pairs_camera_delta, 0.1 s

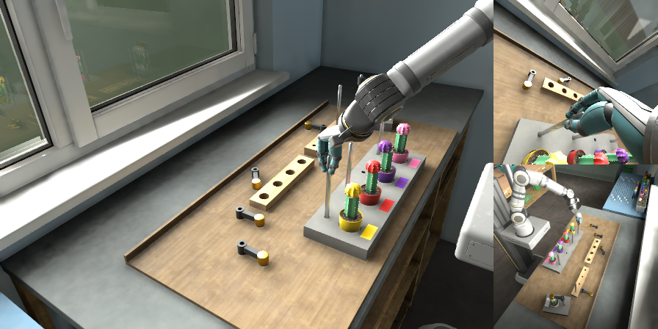R 173 7 841, 5 86 52, -42 -45 79, 2, tips 13 32 105, 21 46 105, 5 48 105. Base. Camera 615, -5 -86 -52

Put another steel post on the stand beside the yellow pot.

position x=+1 y=+3 z=+2 grip=-2 thumb thumb_x=+1 thumb_y=+4 thumb_z=-1 index index_x=-1 index_y=-2 index_z=-1 middle middle_x=+0 middle_y=-3 middle_z=-1 | base forward=+0 left=+0 turn_left=+0.0
